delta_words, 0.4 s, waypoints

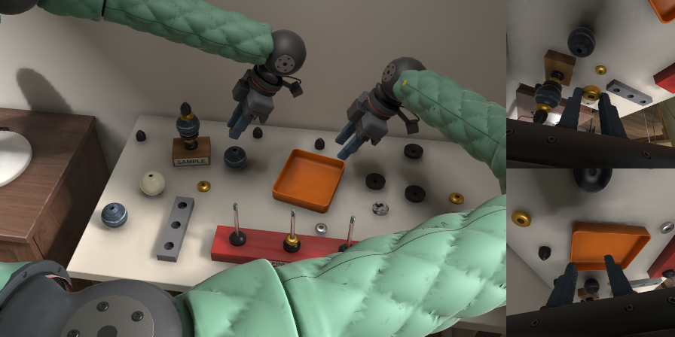R 180 819 865, -50 86 0, -2 -1 -100, 40. L -58 767 874, -50 86 -6, 14 1 -99, 25. Base. Camera 913, -2 71 70, 100 2 0

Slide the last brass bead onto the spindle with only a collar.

R right 43 down 28 away 87 tipaway 1 cw 23 L right 10 up 20 near 101 ccw 26 close 10 B500500500
